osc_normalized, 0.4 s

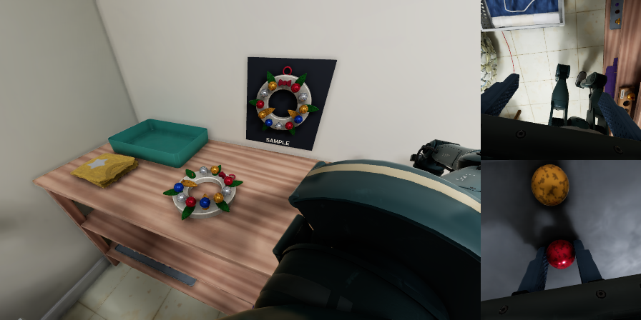R -91 -788 19, 1 0 -100, -86 -51 0, 35. L 362 206 346, 0 0 -100, 0 -100 0, 110. Base. Head -50 35. Camera 86 -67 504, 53 -63 -57, -77 -64 0

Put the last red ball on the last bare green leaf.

[0.032, 0.018, 0.270, 0.001, 0.000, -0.006, 0.51, 0.000, 0.000, 0.000, 0.000, 0.000, 0.000, -1.00, 0.000, 0.000, 0.000, 0.000, 0.000]
